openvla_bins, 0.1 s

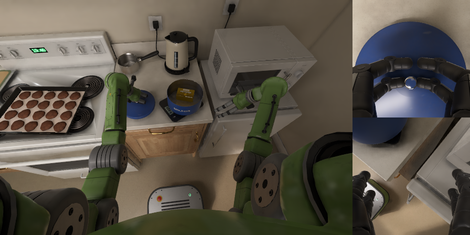R 265 -67 746, -36 15 92, 69 -62 37, 126, tips 19 -74 147, 18 74 147, -18 74 147, -18 -74 147. L -219 -106 829, 9 15 98, 97 21 -12, 5, tips 18 15 127, 18 -6 126, -18 -16 129, -18 15 129. Camera 687, 0 -52 -86

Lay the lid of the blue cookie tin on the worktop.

128 128 128 128 128 128 255 128 128 128 128 128 128 128 128 128 128 128 128 128 129 129 128 128 128 9 128 128 128 128 128 128 128 129 128 128 128 128
